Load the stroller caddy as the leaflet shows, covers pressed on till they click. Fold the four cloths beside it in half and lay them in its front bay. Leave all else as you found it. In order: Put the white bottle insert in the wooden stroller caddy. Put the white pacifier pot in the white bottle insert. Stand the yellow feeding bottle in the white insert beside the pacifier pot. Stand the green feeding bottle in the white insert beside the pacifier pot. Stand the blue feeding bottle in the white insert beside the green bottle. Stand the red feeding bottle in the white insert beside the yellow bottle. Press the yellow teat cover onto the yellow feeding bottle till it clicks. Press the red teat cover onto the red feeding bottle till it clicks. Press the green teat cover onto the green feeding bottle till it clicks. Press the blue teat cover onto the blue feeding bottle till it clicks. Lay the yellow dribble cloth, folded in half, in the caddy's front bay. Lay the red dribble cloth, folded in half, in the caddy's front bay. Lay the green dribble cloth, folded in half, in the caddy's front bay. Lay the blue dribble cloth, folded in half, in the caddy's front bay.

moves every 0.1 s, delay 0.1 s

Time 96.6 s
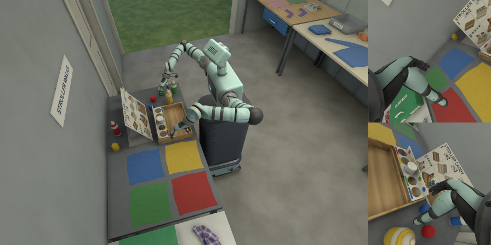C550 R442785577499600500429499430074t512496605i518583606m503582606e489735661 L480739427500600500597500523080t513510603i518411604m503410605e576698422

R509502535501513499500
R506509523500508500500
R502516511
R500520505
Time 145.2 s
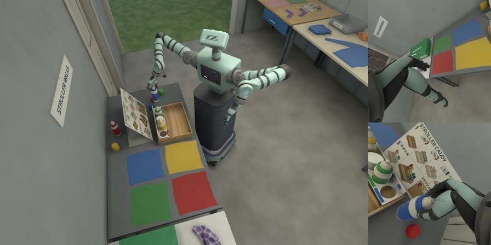C550 R420780575500600499416499446037t513510604i518560605m503559605e437720662 L555739452500600500566500575080t513510603i518411604m503410605e636698504

R512499477
R507500475
R505500474
R505499474
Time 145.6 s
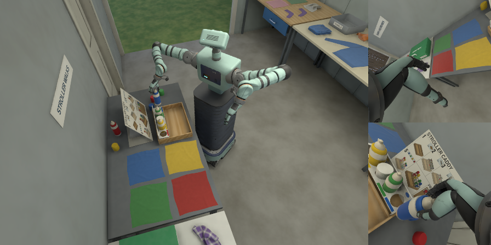C550 R424780563500600500417500445037t514510604i518560605m503559605e428735651 L555739452500600500566500575080t513510603i518411604m503410605e636698504

R506499475
R505501477
R500505485
R495509495
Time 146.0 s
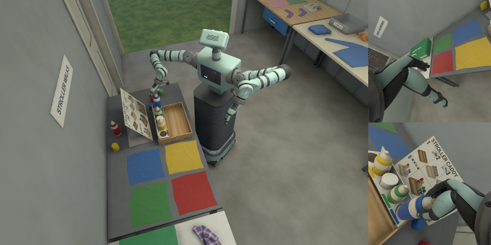C550 R425782553500600500417500445037t514510604i518560605m503559605e424743639 L555739452500600500566500575080t513510603i518411604m503410605e636698504

R494511501
R494510501
R497506501500500500500
R499501501
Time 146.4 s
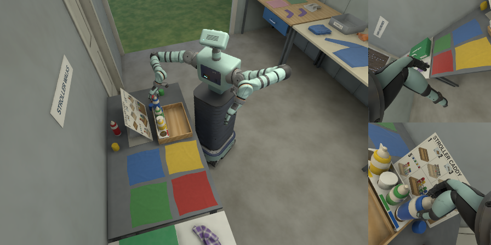C550 R423786553500600500417500445037t514510604i518560605m503559605e424745639 L555739452500600500566500575080t513510603i518411604m503410605e636698504

Rt501529493
hold
hold
hold
hold
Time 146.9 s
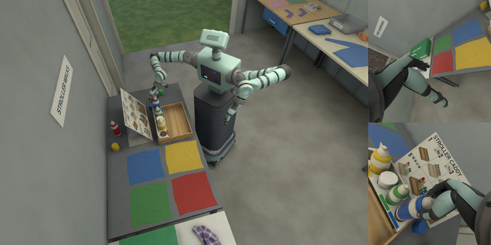C550 R423786552500600500417500445037t513510604i518560605m503559605e424746639 L555739452500600500566500575080t513510603i518411604m503410605e636698504

R500500502501500499500
hold
R499500501501500499500
R499502501
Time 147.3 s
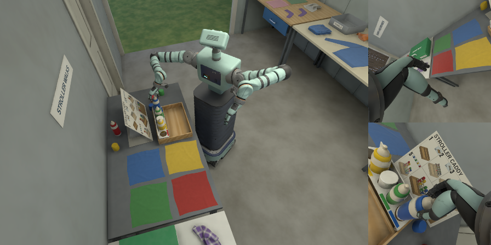C550 R423787552502600502417502445037t513510604i518560605m503559605e424746638 L555739452500600500566500575080t513510603i518411604m503410605e636698504

R500504502
R500504502
R500504502
R500505502
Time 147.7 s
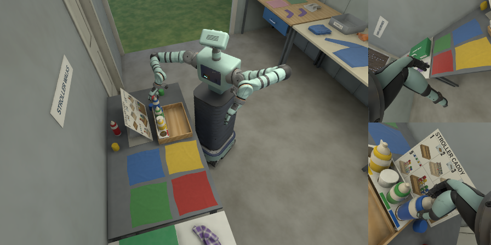C550 R423788553502600502417502445037t513510604i518560605m503559605e424747639 L555739452500600500566500575080t513510603i518411604m503410605e636698504

R500505501
R500504501
R500504502
R500504502t500529493i499481495
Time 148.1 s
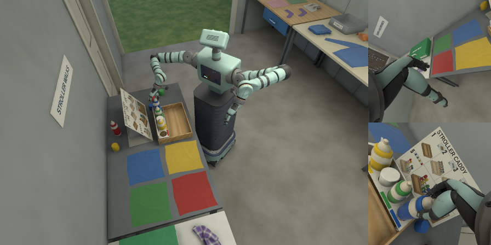C550 R423791552502600502417502445037t513510604i518560605m503559605e424748639 L555739452500600500566500575080t513510603i518411604m503410605e636698504

R500504502
R500504502
R500504501
R500505501
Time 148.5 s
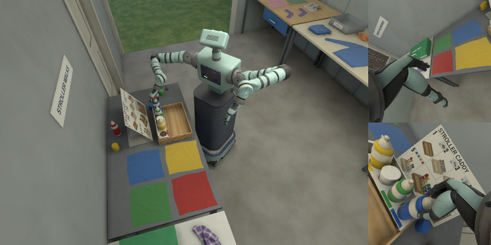C550 R423794553502600502417502445037t512510604i518560606m503559605e424750639 L555739452500600500566500575080t513510603i518411604m503410605e636698504

R500505502
R500504502
R500504501
R500504501
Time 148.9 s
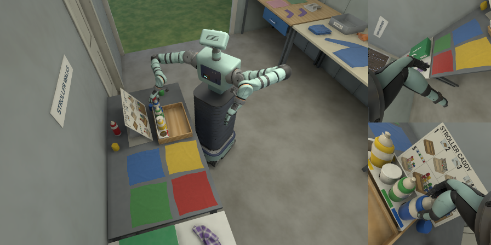C550 R423796552502600502417502445037t512510604i518559606m503559605e425751639 L555739452500600500566500575080t513510603i518411604m503410605e636698504

R500504502
R500505502
R500505502
R500504502
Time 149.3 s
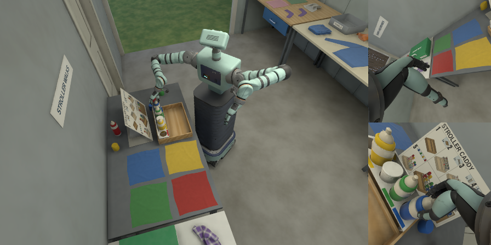C550 R423799553502600502417502445037t512510604i518559606m503559605e425753639 L555739452500600500566500575080t513510603i518411604m503410605e636698504

R500504501
R500504501t503529493i498481494
R500504501
R500504502
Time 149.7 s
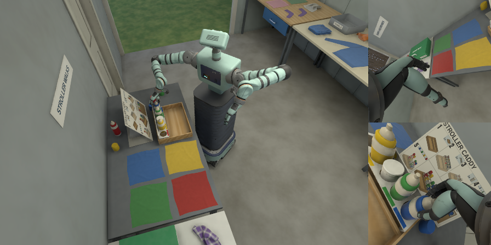C550 R423801552502600502417502445037t512510604i517560606m503559605e425754639 L555739452500600500566500575080t513510603i518411604m503410605e636698504

R500504502
R500499501
hold
hold
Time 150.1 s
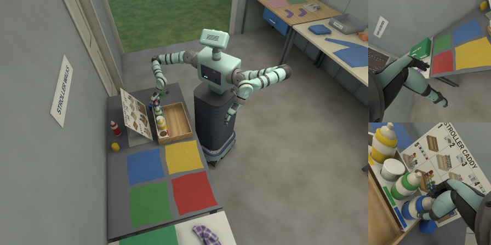C550 R423801552502600502417502445037t513510604i517559606m503559605e425755639 L555739452500600500566500575080t513510603i518411604m503410605e636698504

R500499502
hold
hold
Rt501527494i500483495m501491496
Rt500512499i500492499m501496499
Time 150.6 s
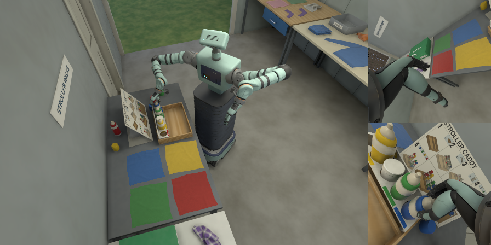C550 R423801553502600502417502445037t513510604i517559606m503559605e425755639 L555739452500600500566500575080t513510603i518411604m503410605e636698504

R500500501t500499500i500501500m500501500
Rt500499500
Rt500499500i500502500m500502500
Rt500499500i500502500m500502500
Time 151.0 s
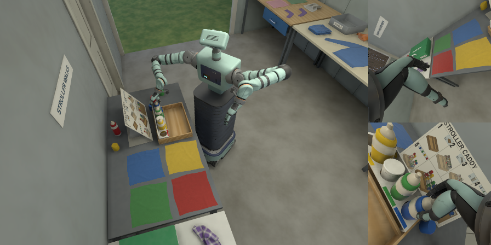C550 R423801552502600502417502445041t512507604i517561606m503560605e425755639 L555739452500600500566500575080t513510603i518411604m503410605e636698504

Rt500497500i500504500m500504500
Rt501493500i500511500m500511500
Rt501488499i500515499m500516500
Rt500489500i501516500m500517500
